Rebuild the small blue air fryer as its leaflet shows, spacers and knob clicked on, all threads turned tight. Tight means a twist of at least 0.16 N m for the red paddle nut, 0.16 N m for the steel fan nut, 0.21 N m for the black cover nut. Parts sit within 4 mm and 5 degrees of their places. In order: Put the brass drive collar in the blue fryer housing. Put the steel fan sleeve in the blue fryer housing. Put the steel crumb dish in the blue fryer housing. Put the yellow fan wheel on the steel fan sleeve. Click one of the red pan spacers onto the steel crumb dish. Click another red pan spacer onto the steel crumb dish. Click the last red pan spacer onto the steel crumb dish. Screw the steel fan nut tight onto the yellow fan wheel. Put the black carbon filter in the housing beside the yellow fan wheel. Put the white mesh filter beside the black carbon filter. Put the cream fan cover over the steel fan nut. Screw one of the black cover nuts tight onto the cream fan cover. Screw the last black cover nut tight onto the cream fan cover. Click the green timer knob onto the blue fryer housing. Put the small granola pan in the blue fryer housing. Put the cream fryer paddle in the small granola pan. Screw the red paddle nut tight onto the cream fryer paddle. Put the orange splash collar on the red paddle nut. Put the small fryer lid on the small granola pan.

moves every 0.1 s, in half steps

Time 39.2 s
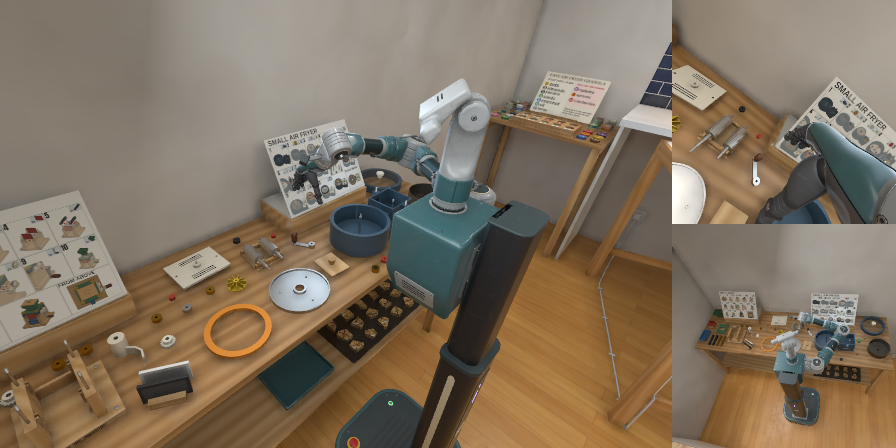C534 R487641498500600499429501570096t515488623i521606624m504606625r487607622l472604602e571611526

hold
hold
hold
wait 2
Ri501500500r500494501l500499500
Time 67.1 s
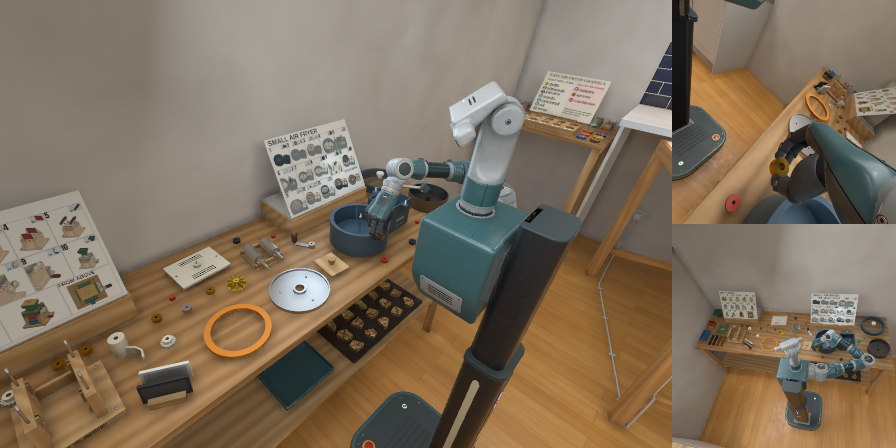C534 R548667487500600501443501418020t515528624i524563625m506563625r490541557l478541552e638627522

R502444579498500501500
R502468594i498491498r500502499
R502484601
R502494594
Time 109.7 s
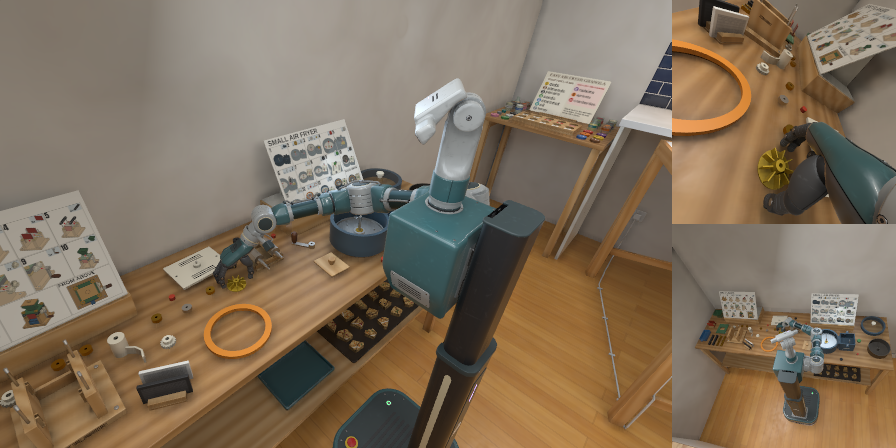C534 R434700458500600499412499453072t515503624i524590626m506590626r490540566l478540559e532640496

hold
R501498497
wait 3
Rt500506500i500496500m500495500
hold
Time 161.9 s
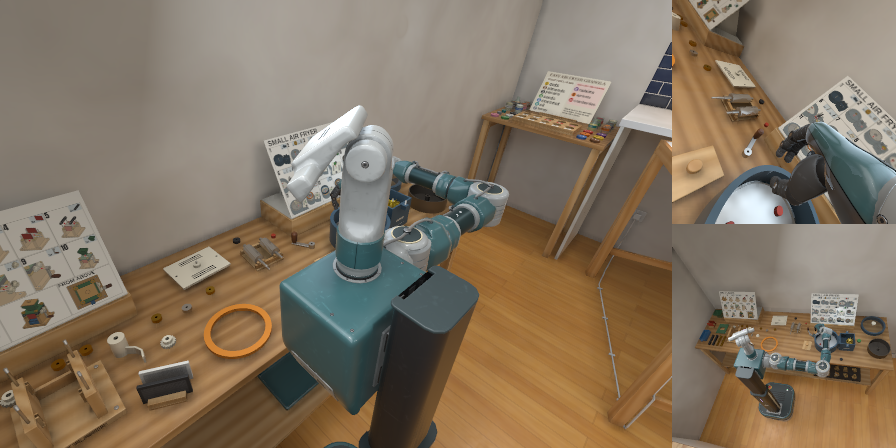C534 R514660513483598506405482526028t515526624i524568626m506568625r490541566l479539560e606614449

R388498517503506492500
R386498518503506492500
R386498516505508491500
R386498516505508491500
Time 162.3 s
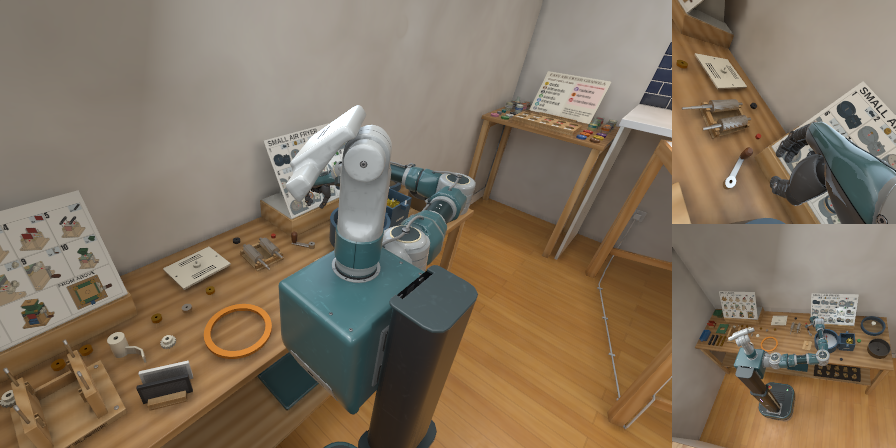C534 R490661517490599509405488530028t515526624i524568626m506568625r490541566l479539560e590615463

R386496516504508490500
R386498518504508490500
R388506517504508490500
R392516516505508491500
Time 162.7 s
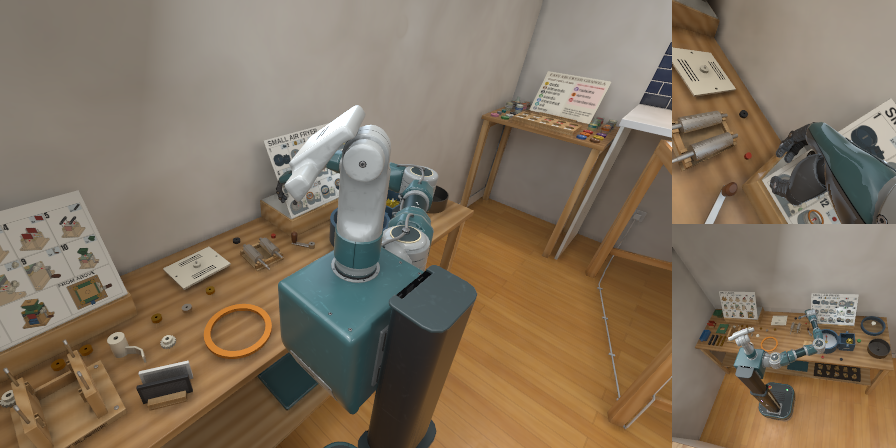C534 R467662522498599511407495535028t515526624i524568626m506568625r490541566l479539560e567616473

R402538514503508492500
R416562512503508492500
R449588508503506492500e429500507
R477602503504504494500
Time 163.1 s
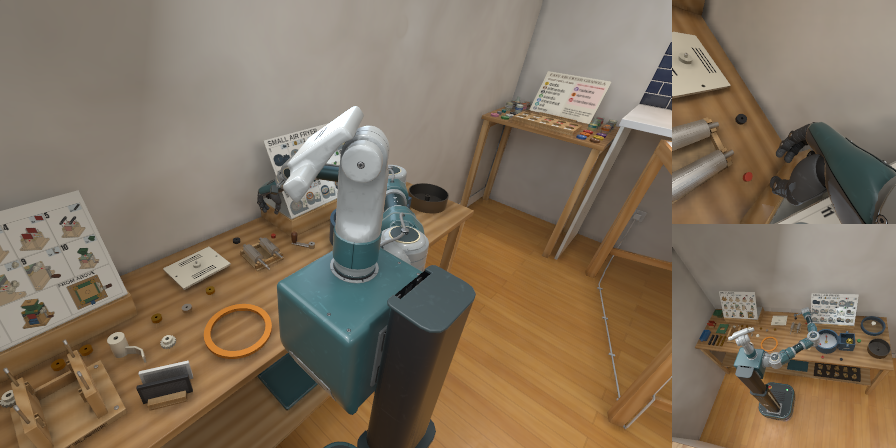C534 R452677525505599512408500539028t515526624i524568626m506568625r490541566l479539560e547617476

R498594501503504497500
R503586497
R501564497
R501544497
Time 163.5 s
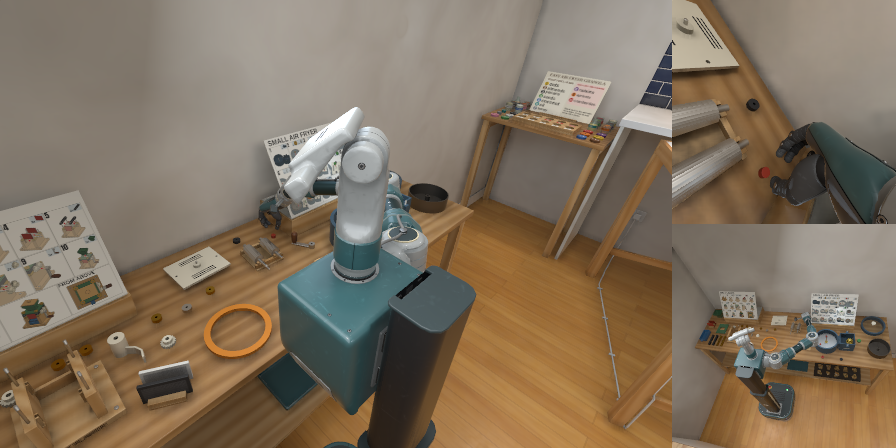C534 R452693525506599513409500541028t515526624i524568626m506568625r490541566l479539560e544623476

R501520497
hold
R500498496
hold
R500500496
R505510496502500499500
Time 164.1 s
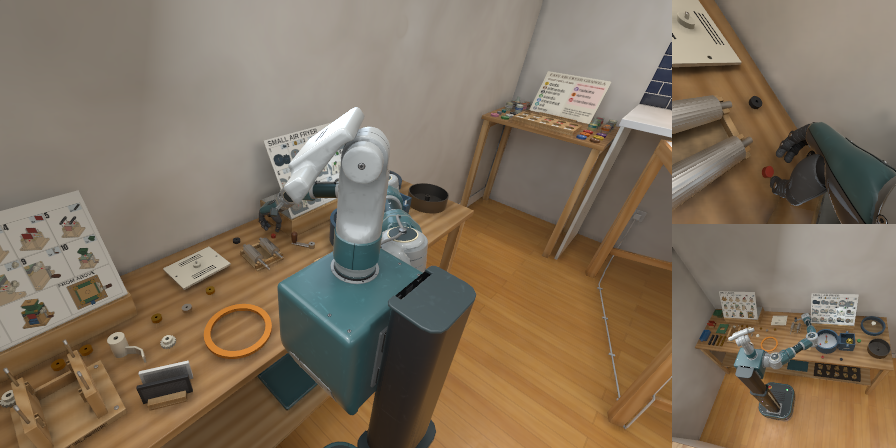C534 R452695525506599513409500541028t515526624i524568626m506568625r490541566l479539560e543624476

R507522495502502499500
R507530495
R503532497
R501526497
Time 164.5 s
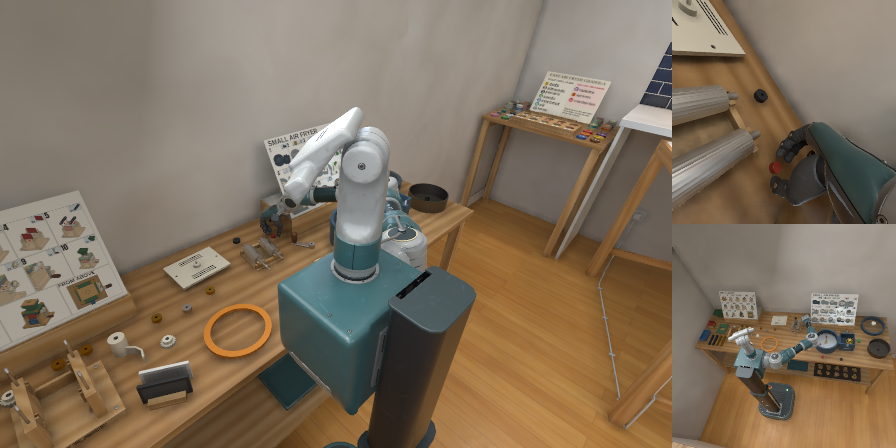C534 R453701525506599513409500542028t515526624i524568626m506568625r490541566l479539560e543627475

R500518496
hold
Ri500501500
hold
hold
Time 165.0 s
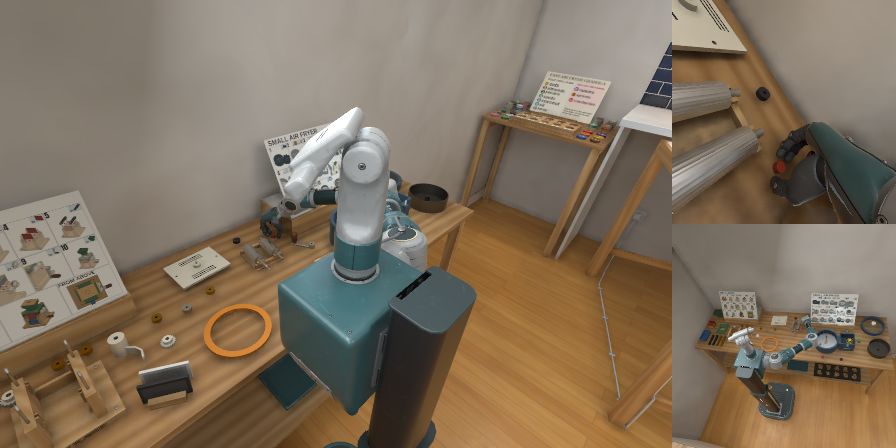C534 R453702525506599514409499542027t515526624i524567625m506568625r490541566l479539560e543628475

Rt500505500i500496500m500496500
hold
Rt500506500m500496500
Rt500505500i500495500m500496500
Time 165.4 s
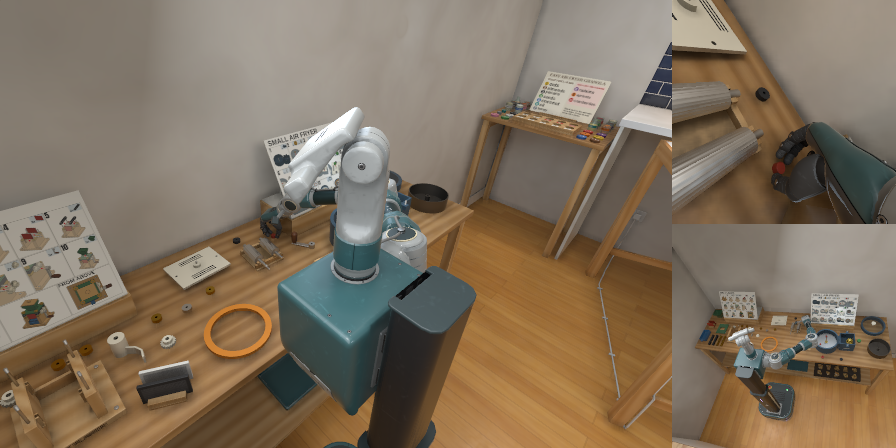C534 R452702525505599514409499542019t515531625i524566625m506564625r490541566l479539560e543628475

Rt500505500i500495500m500496500
Rt500505500i500495500m500496500
Rt500505500i500494500m500496501
Rt500500499i500493500m500501500
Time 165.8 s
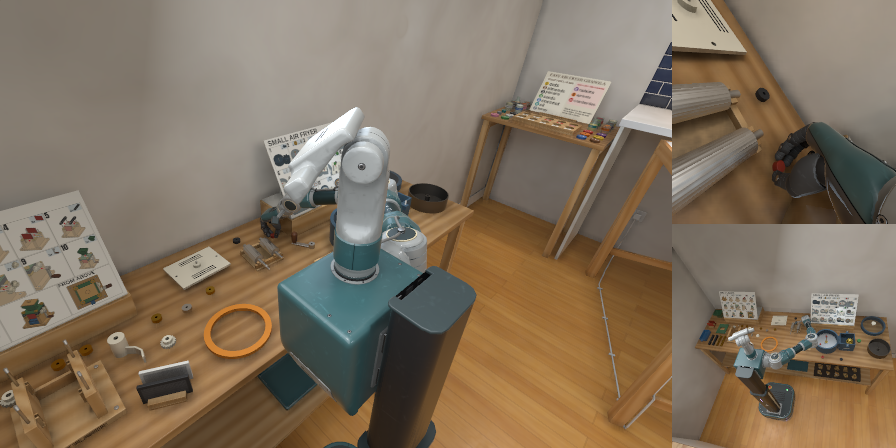C534 R452702525505599514409499542013t515534625i524562626m506561626r490541566l479539560e543628475

Rt500499499i500493499
Rt500504499i500497499m500497499
Rt501510498i499496498m500494499r500500499l500500499
Rt501515496i499495498m500493498r500500497l500500497
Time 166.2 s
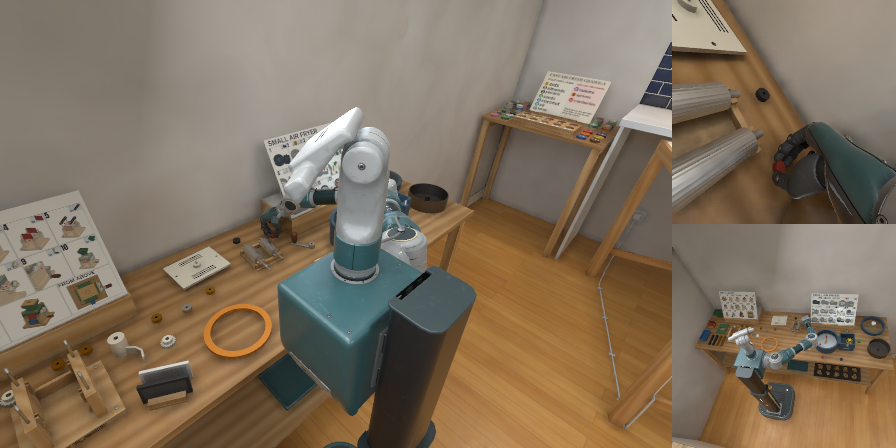C534 R452702525505599514409499542011t515535625i524561626m506561626r490541566l479539559e543628475

R505498496l501500497e496492500
R505480496t501512496i499493498r500500497
R501450497t501511497r500500497l501501497
R500420496t501509497i498494498
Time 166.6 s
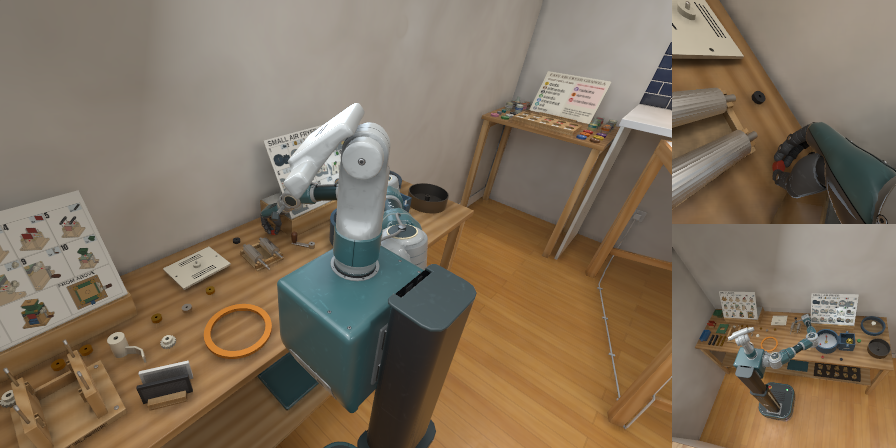C534 R453696525506599513409500542010t515536625i525560626m506560626r490540562l479540555e544625475

R500400496t501508498i499495499m500495498r500500497
R500390496i499496499r500500497l500500498
R500386496e510454503
R503386497500502500500r499501498l500501498
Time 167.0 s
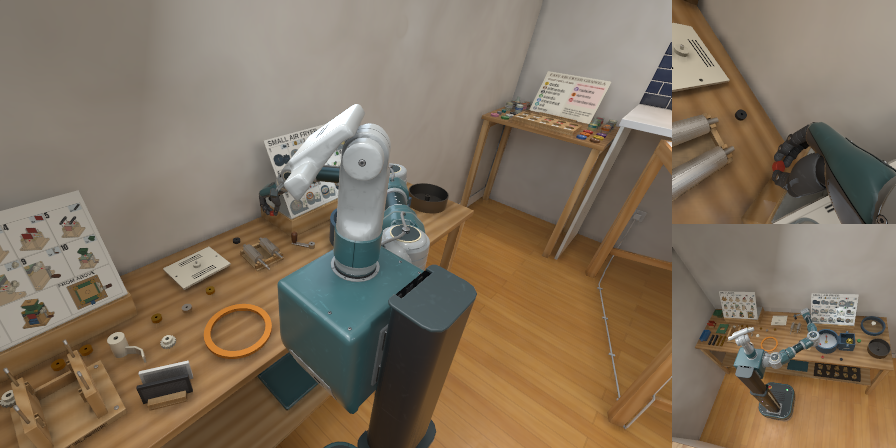C534 R453673525506599514409500542011t515535625i524560626m506560626r491540559l479540553e547616476

R525400498
R562428499499504498500
R593460501499506498500
R608484501499506498500t501511497i499495498m500495498r500501499l500501500
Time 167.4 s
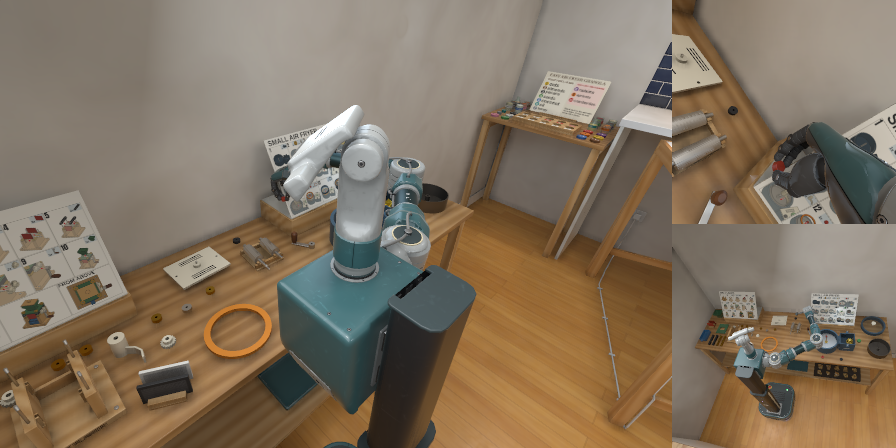C534 R467660525507599513411500545011t515535625i524560626m506560626r490541558l479541552e558611475

R611496502499506498500t501512496i499494498l500501499
R611498502500506500500m500494497r500501498
R610500501500506500500t501510497i499495499m500495498r500501498
R612500500499506498500t501508498i499496499r500501499
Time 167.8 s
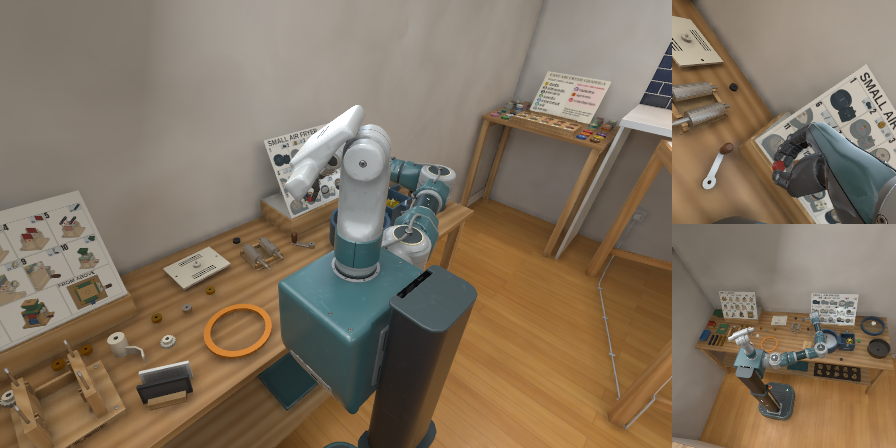C534 R491660526508599513413500549010t516535625i525560626m506560625r490542556l478542551e578612469

R611500502499506498500
R611500502499506498500r500500501l500499501
R611500502499506498500t501509497
R612498500499506498500
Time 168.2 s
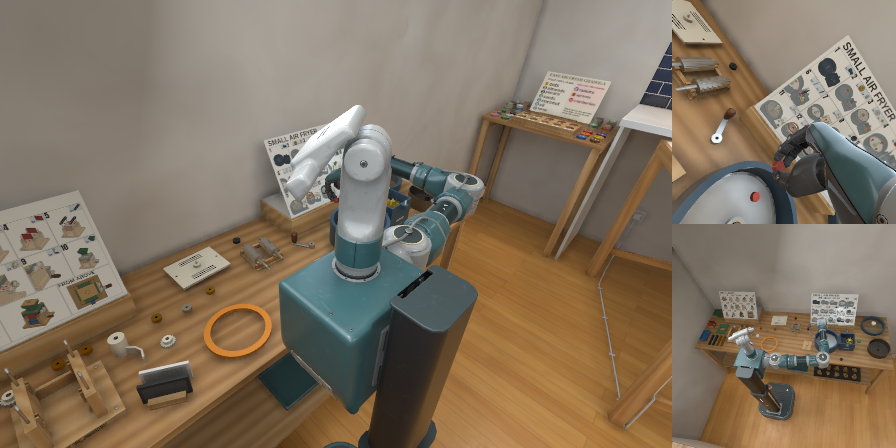C534 R514660527509599513415501552011t516535625i525560626m506560625r490542557l478541552e594614460

R613498502499506498500
R610498501
R610502501499504498500e548508453
R608508501
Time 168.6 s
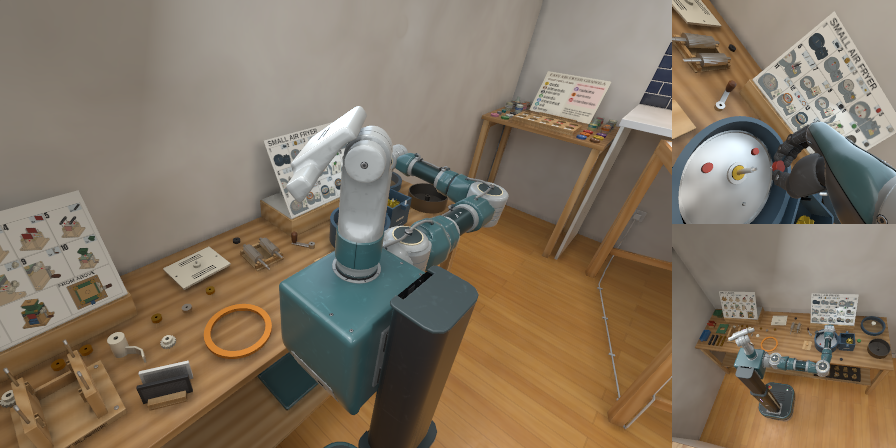C534 R538661528511599512417502555011t516535625i525560626m506560625r490542557l478541552e606615449

R591524502500504500500
R563544500
R532554500
R511546500
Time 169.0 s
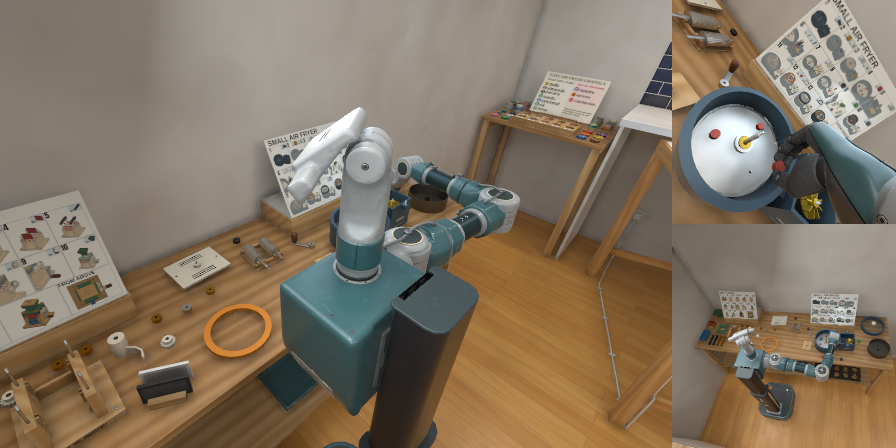C534 R550669528510599512417502556011t516535625i525560626m506560625r490542557l478541552e611615443

R501530497
hold
hold
hold
hold
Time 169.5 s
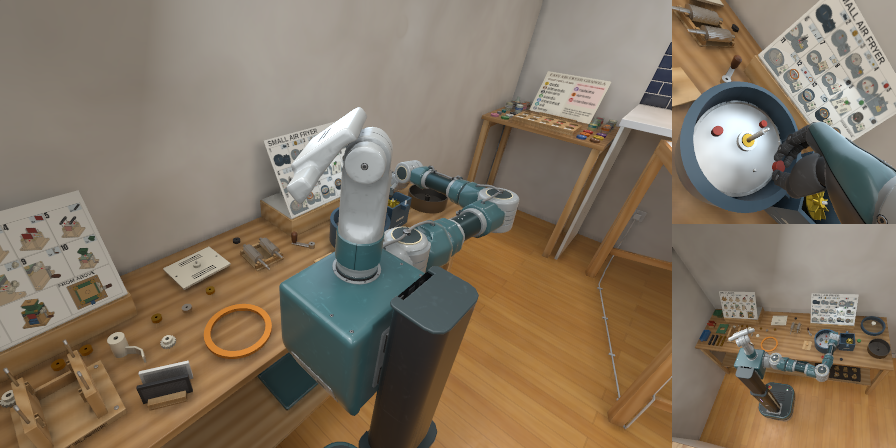C534 R550672528510599512417502556011t516535625i525560626m506560625r490542557l478541552e611615443

R499520498498500501500
R499542498499500503500
R499558498
R499560498
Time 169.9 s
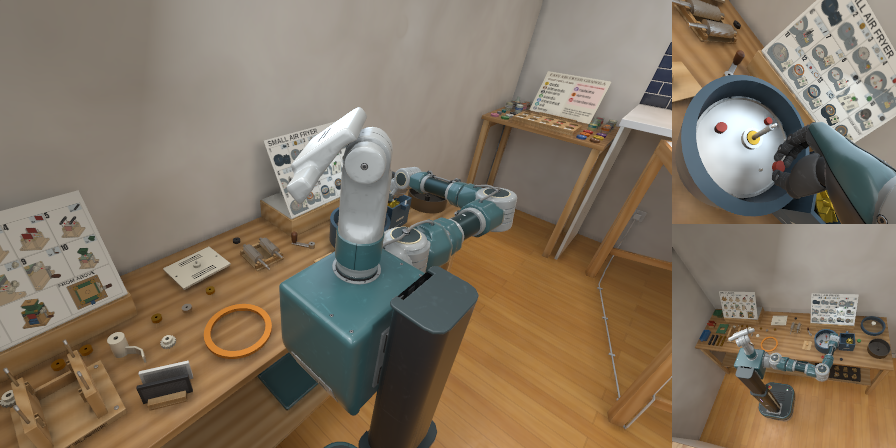C534 R550680528509599511417502556011t516535625i525560626m506560625r490542557l478541552e610615444

R498548496
R498532496
R500514496
R500504496
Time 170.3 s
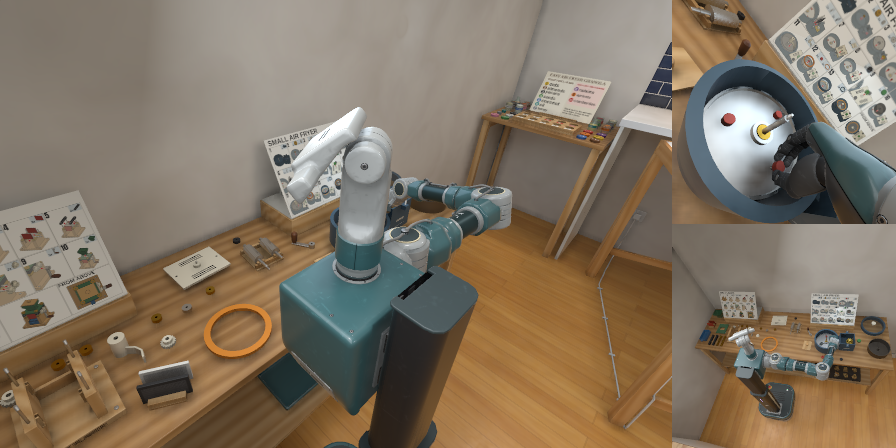C534 R550688528509599511417502556010t516535625i525560626m506560625r490542557l478541552e609615446

hold
hold
R498500496
R497504497
R497508497
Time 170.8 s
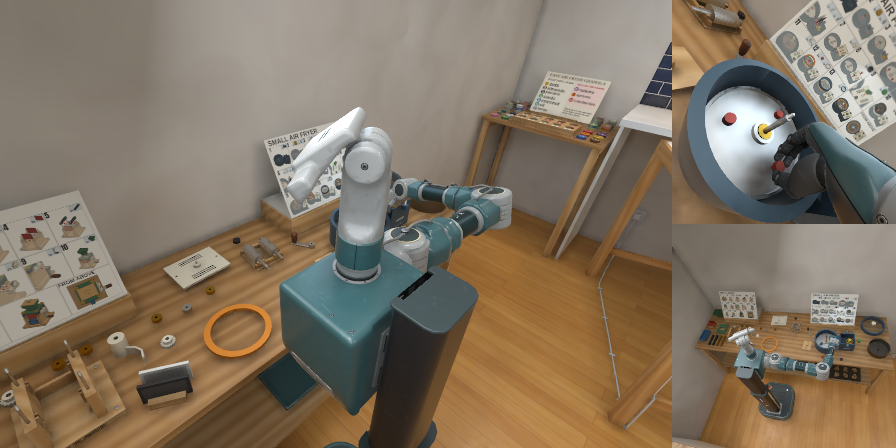C534 R550688528509599511417502556010t516535625i525560626m506560625r490542557l478541552e609615446

R499508498
R498508496
R498508496
R498506496
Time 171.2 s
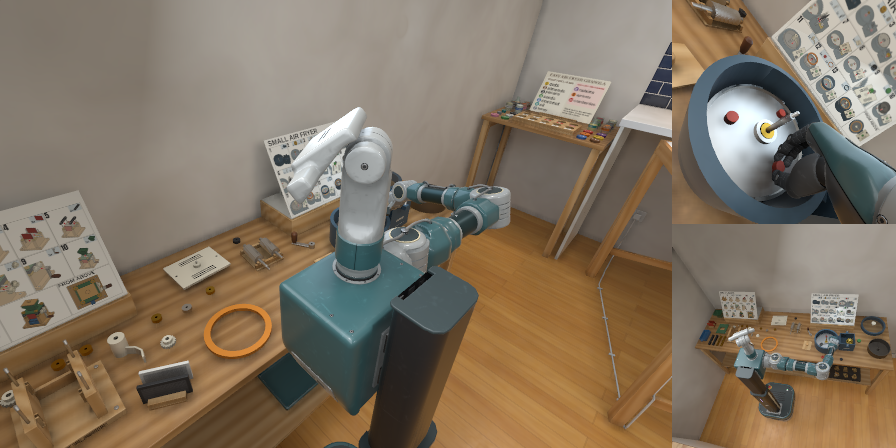C534 R549690528509599511417502556010t516535625i525560626m506560625r490542557l478541552e609615446

hold
hold
R501502497t500505499i499498499m500497499
Rt500499500i500499500m500499500
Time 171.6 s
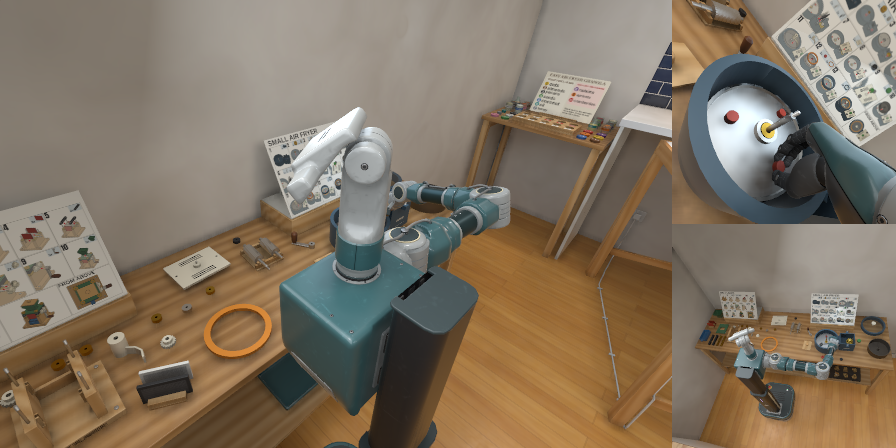C534 R549690528509599511417501556011t516535625i524560626m506560625r490542557l478541552e609615446

Ri500501500m500501500
Rt500498500i500502500m500502500
Rt500498500i500503500m500503500
Rt500498500i500504500m500503500
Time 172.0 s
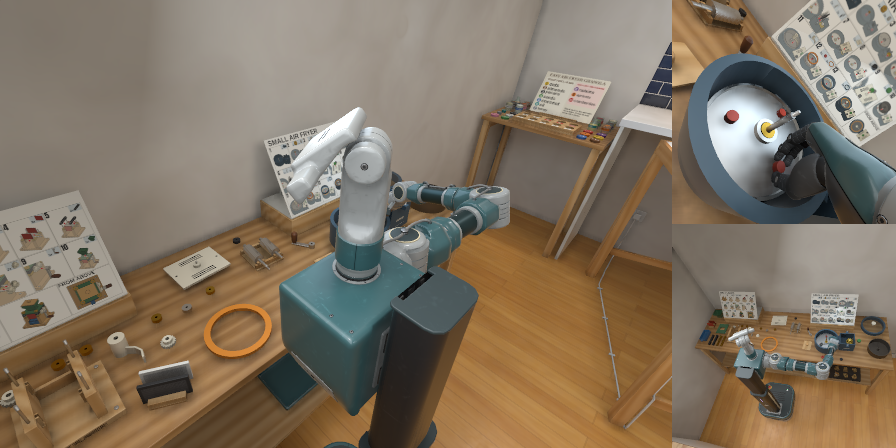C534 R549691528509599511417501556015t516532625i524561625m506562625r490542557l478541552e608615446

Rt500493500i500509500m500508500r500500502l501499502
Ri500510500m500506500r500500504l501499504
Ri499510500m500504500r500499504l500499503
hold
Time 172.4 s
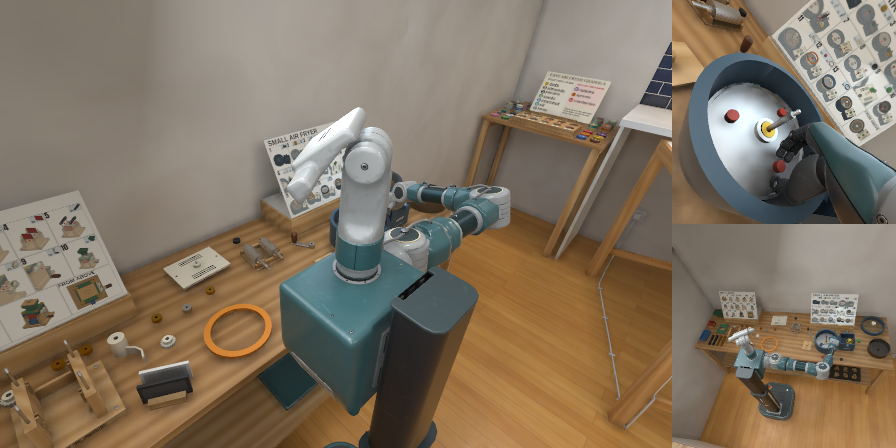C534 R550691528509599511417501556028t515526625i524569625m506569625r490542561l478540555e609615446

Rr500498504l500500502
hold
R498492496499500503500i500501501r500499503
R498476496500500504500r500500502l500500502
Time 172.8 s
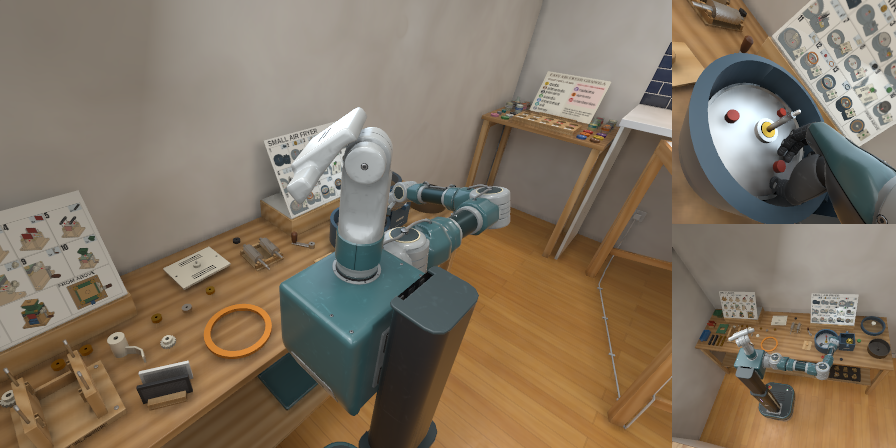C534 R550690528509599511417501556031t515525625i523572625m506569625r490540564l478540557e609615446

R496470502501500513500i500498501
R490478508500498526500i501496500
R488490513500498532500l501500501
R485496517501498530500
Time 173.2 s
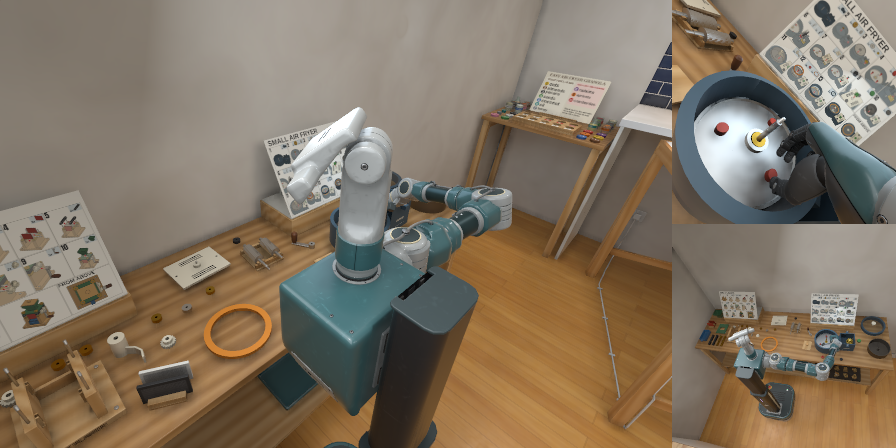C534 R547686530493599510417488555029t515525625i524569626m506569625r490540566l478540559e609616445

R487498512500500522500
R491498504l500499501
hold
hold
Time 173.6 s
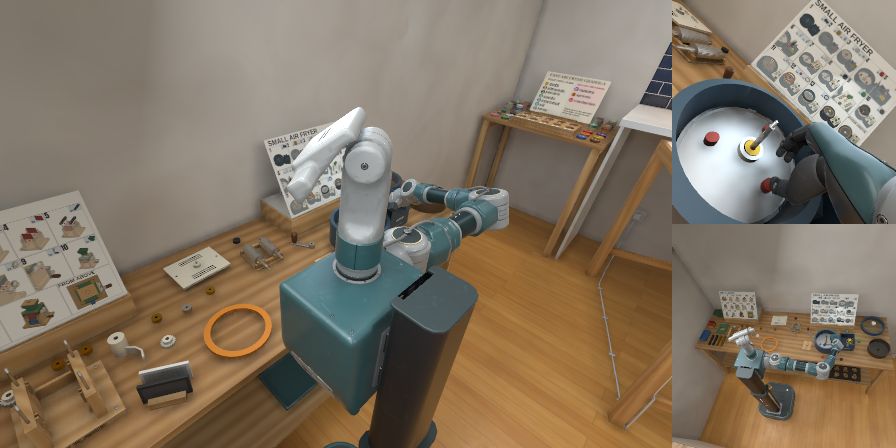C534 R545686532483598510419480555029t515525625i524569626m506569625r490540566l479539560e608616447

hold
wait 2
R503498497
hold
Rt499500500
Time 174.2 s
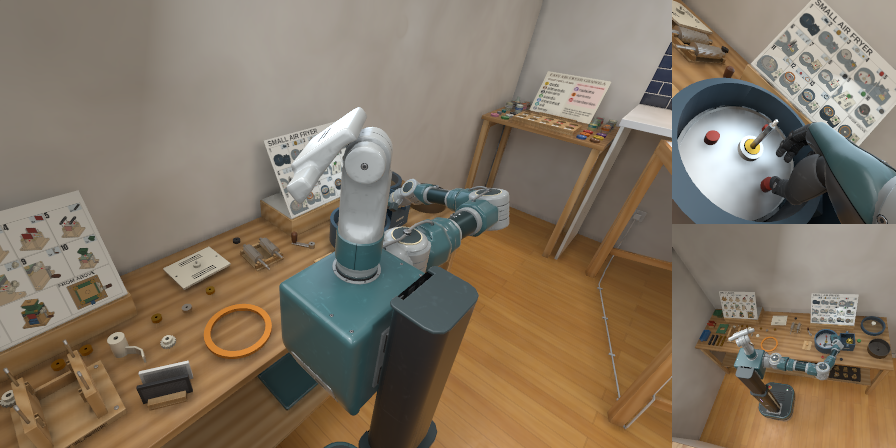C534 R546686532483598510419480555028t515526625i524569626m506569625r490540566l478539560e608616446

Rt499500499
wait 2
R498500496
R498506496
R498508496t500500501
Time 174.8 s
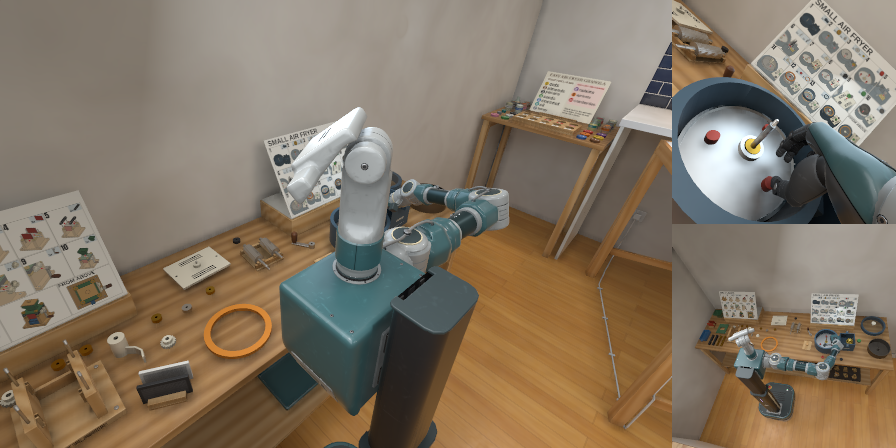C534 R546687532483598511419480555028t515526624i524569626m506569625r490540566l478539560e608616446

R500512496
R498516496
R499520498t501497501
R497524499
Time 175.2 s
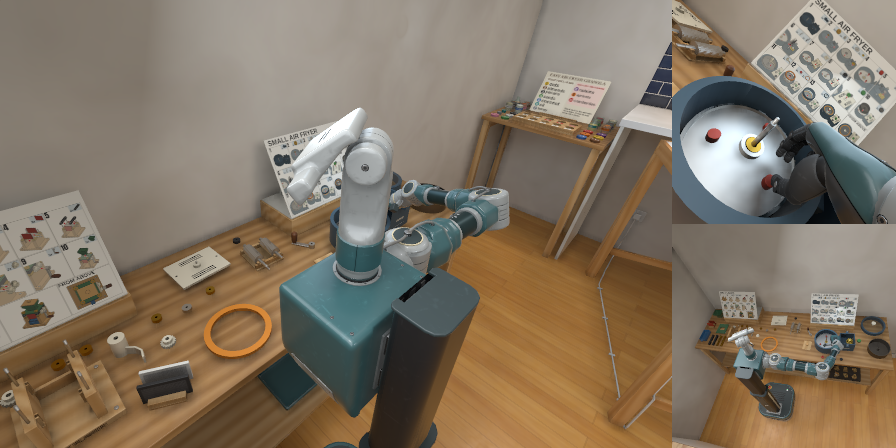C534 R546687532483598511419480556026t516528624i524569626m506569625r490540566l478539560e608616447

R496500500t500495501
hold
Rt500494502
Rt499497501
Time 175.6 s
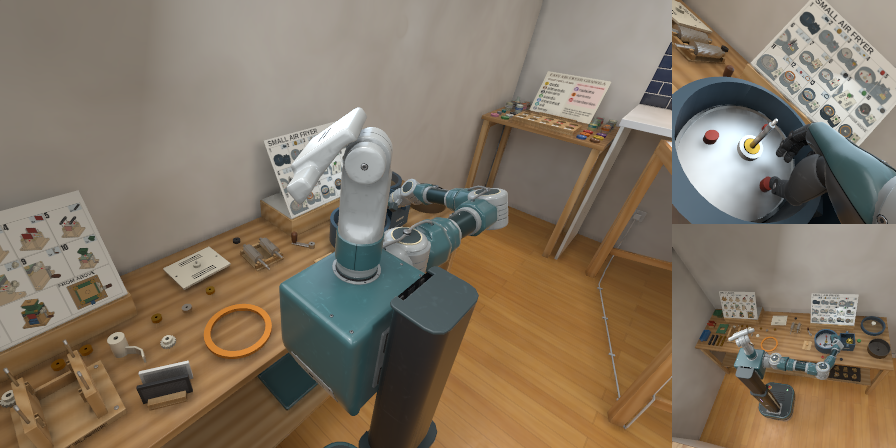C534 R546687532484598510419481555029t516525625i524569626m506569625r490540566l478539560e608616447

hold
Rt499497500
R500494494
R500480494
R498456496t500499500
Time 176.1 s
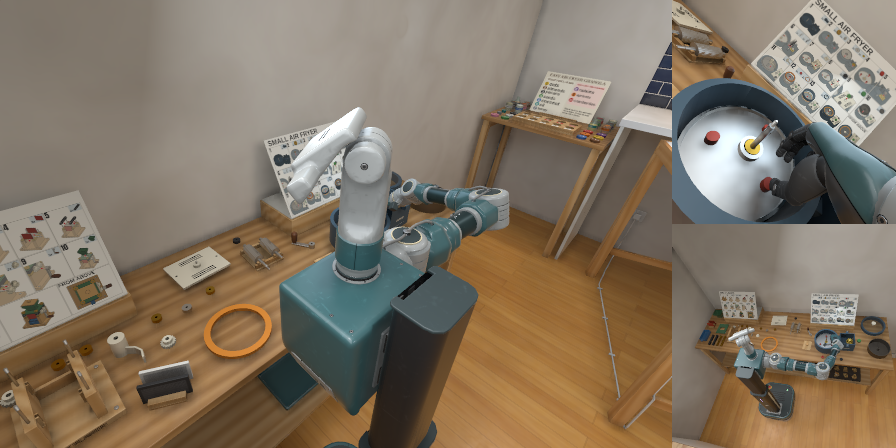C534 R546685532484598510419481555031t515523625i524569626m506569625r490540566l478539560e609616446

R498434496t500502500
R498420494
R500414496
R498418496
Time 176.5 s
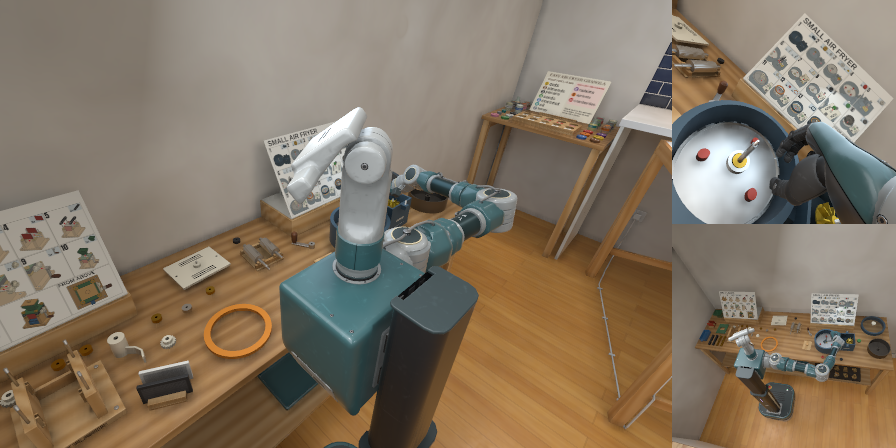C534 R546670532484598511419481555030t515524625i524569626m506569625r490540566l478539560e611615443

R499432498
R501454497
R501478497
hold
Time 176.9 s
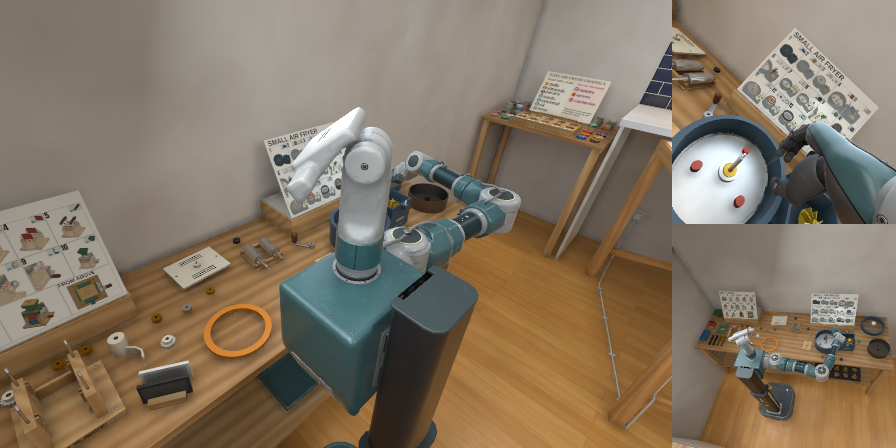C534 R546660532484598511419481555029t515525625i524569626m506569625r490540566l478539560e611615443

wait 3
R498498496
R497500497
hold
hold
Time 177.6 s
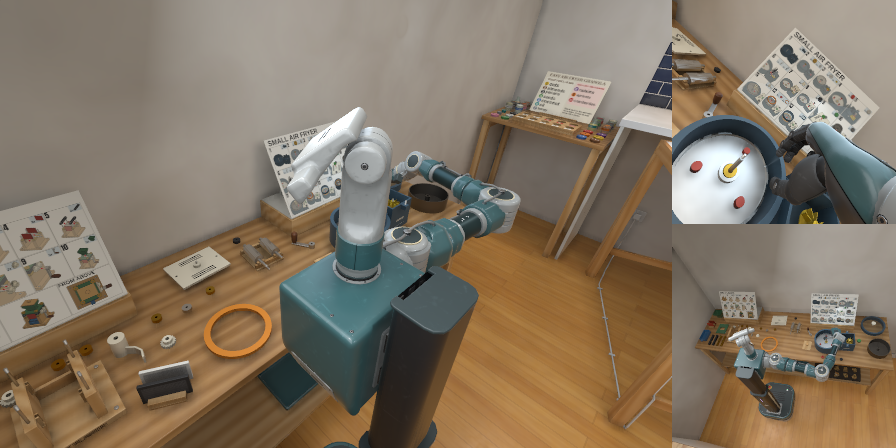C534 R545661532484598510419481555029t515525625i524569626m506569625r490540566l478539560e611615443

hold
R480496482t500499500i500501500m500502500
R459494467t500493500i500507500m500507500
R437494450499502498500m500507500
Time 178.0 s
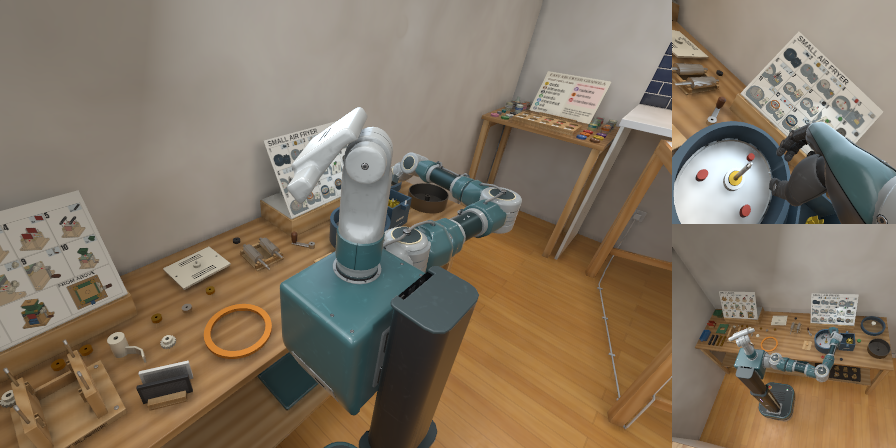C534 R540660528484598511419481556036t515521625i524572626m506573626r490540566l478539560e612614442

R424496440499504498500
R413498434499504498500
R410498433499504498500
R408498432499504498500e487504520
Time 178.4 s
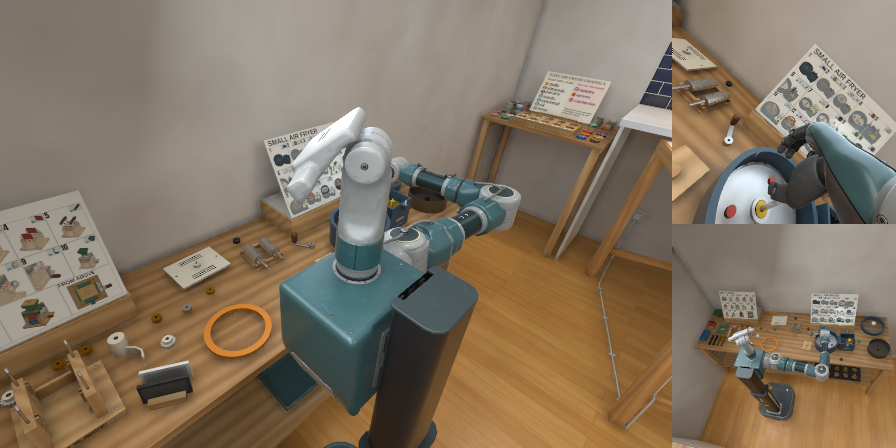C534 R522660515486598510420483558043t515518625i524576626m506576626r490540566l478539560e611613443

R409498431497506499500e482508525
R409498431497506499500
R410500433497506499500
R410500433497506497500
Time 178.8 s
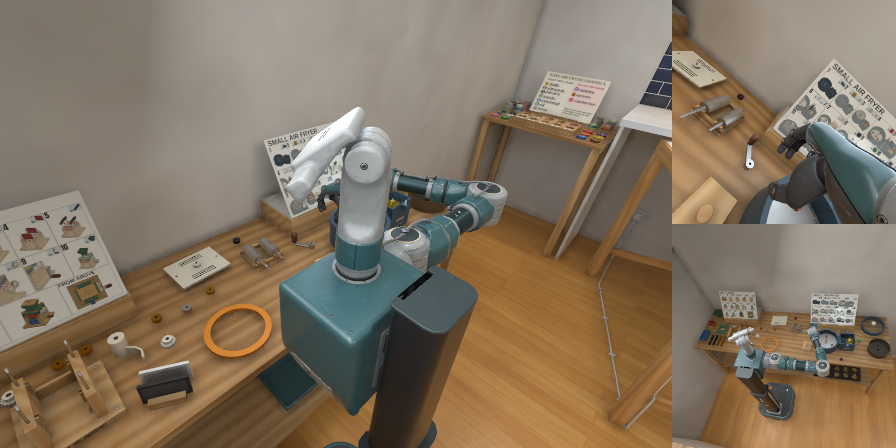C534 R503660501488599509423485562043t515518625i524576626m506576626r490540566l478539560e606614450

R409498431497506497500
R409498431497506497500
R411500430497508497500
R412498432497508499500
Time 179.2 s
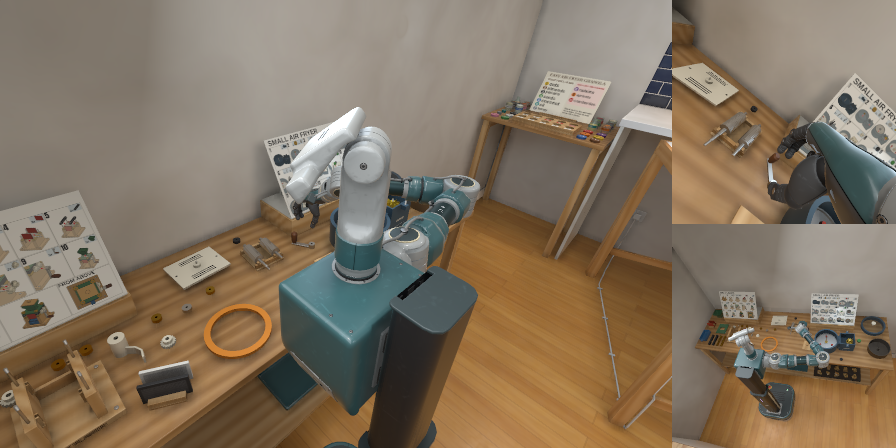C534 R484660487491599508426488566043t515518625i524576626m506576626r490540566l478539560e592616461

R410498433499506498500e410504554
R410498433498506496500
R409498431497508497500
R411500430497508497500
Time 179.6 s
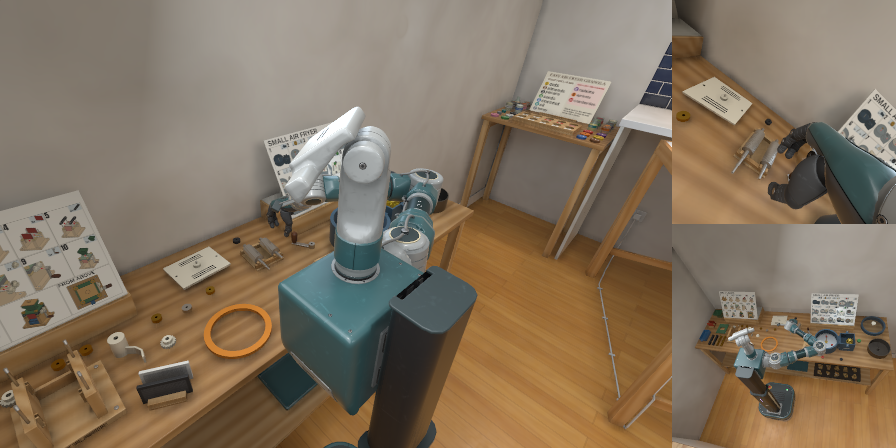C534 R466660474493600506429490570043t515518625i524576626m506576626r490540566l478539560e571617472

R412500432497506497500
R412498432497506497500e378496519
R411498430497506497500
R411498430498506496500
